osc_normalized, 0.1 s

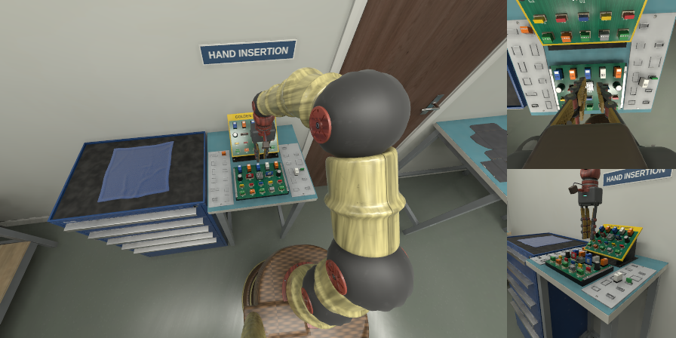R 564 112 143, 1 0 -100, 6 -100 0, 22. Camera 49 189 821, 55 -4 -84, -8 -100 0

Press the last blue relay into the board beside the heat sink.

[-0.059, -0.110, 0.074, 0.000, 0.000, 0.000, 0.67]
